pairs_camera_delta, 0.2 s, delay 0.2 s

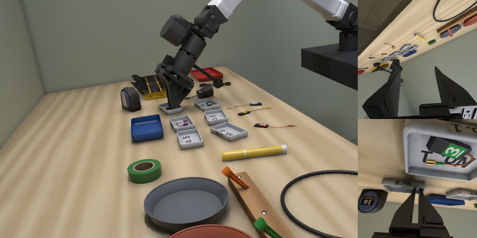R -14 -33 1011, -52 86 4, 37 26 -89, 8. L 347 -97 615, -81 45 37, -38 9 -92, 75. Camera 1089, -13 -94 -32

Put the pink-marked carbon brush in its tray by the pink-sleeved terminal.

R: position x=+2 y=+0 z=+0 rotation rx=+0.2 ry=+0.1 rz=-0.5 | L: position x=+0 y=+0 z=+0
